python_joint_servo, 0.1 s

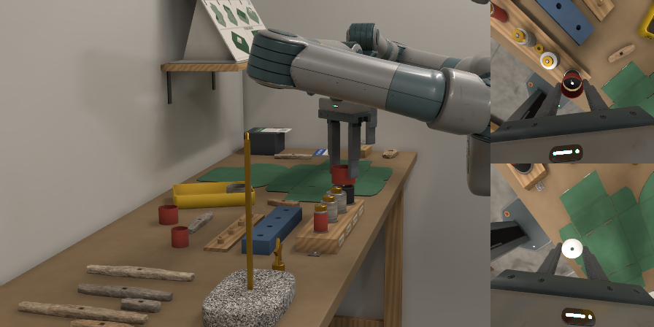R joints 96 50 -72 136 109 -103 -140, 408 -221 943, 0 0 -100, 76 -65 0, 52. L joints 106 22 -91 129 -75 85 -22, 405 38 909, 0 0 -100, 78 -62 0, 54. Torso joints 564. Base. Camera 47 1859 1290, 31 -93 -19, -95 -31 -2
right.servo_j([1.673, 0.864, -1.257, 2.378, 1.901, -1.793, -2.451])
right.gripper.move(0.052)
left.servo_j([1.844, 0.386, -1.581, 2.250, -1.317, 1.486, -0.387])
left.gripper.move(0.054)
torso.move(0.564)
base.move(0.000, 0.000, 0.000)

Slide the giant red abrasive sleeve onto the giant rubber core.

right.gripper.move(0.042)
left.servo_j([1.844, 0.409, -1.579, 2.320, -1.392, 1.455, -0.334])
left.gripper.move(0.052)
